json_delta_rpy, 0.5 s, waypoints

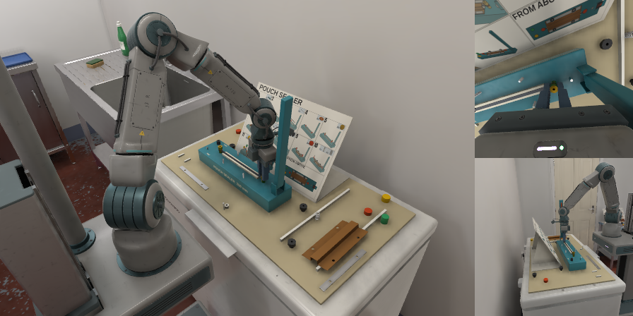R 479 27 94, 0 0 -100, -23 -97 0, 15. Base. Camera -73 -601 764, 48 66 -58, 78 -62 -6

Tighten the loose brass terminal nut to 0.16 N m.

{"arm": {"position": {"x": -1.1, "y": 0.4, "z": 0.0}, "rotation": {"roll": 0.0, "pitch": 0.0, "yaw": 0.4}, "grip": 0.27}}
